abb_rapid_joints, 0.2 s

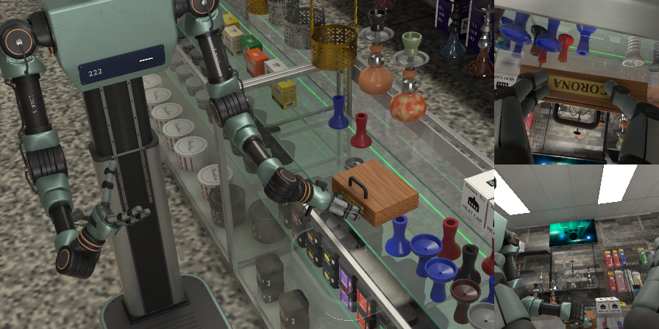R joints 18 3 62 139 -99 -2, 504 -105 1254, -1 68 73, 100 5 -3, 126, tips 0 -99 128, 12 99 131, -12 99 131. L joints 9 6 72 130 82 -167, 463 478 940, 2 83 -56, -99 -5 -12, 76, tips 0 47 145, 12 -46 147, -12 -46 146. Torso joints 912. Camera 1886 -327 2253, -77 28 -58, 39 92 -7
T_ROB_R: MoveAbsJ [18.3,3.2,61.9,139.4,-99.0,-2.1], vmax, fine, tool0;
T_ROB_R: g_MoveTo 126.1;
T_ROB_R: Set_thumb [0.0,-99.4,127.9];
T_ROB_R: Set_index [11.5,99.5,130.9];
T_ROB_R: Set_middle [-11.5,98.8,130.9];
T_ROB_L: MoveAbsJ [8.8,6.0,72.4,129.7,82.1,-166.5], vmax, fine, tool0;
T_ROB_L: g_MoveTo 75.8;
T_ROB_L: Set_thumb [0.0,47.0,145.1];
T_ROB_L: Set_index [11.5,-45.7,147.1];
T_ROB_L: Set_middle [-11.5,-46.0,145.9];
Set_torso [912.0];

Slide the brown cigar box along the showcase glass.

T_ROB_R: Set_thumb [0.0,-99.7,127.9];
T_ROB_R: Set_index [11.5,99.1,131.1];
T_ROB_R: Set_middle [-11.5,99.2,130.6];
T_ROB_L: MoveAbsJ [8.2,6.8,72.8,130.3,81.4,-166.1], vmax, fine, tool0;
T_ROB_L: Set_thumb [0.0,46.9,145.1];
T_ROB_L: Set_index [11.5,-45.9,147.1];
T_ROB_L: Set_middle [-11.5,-46.0,145.8];
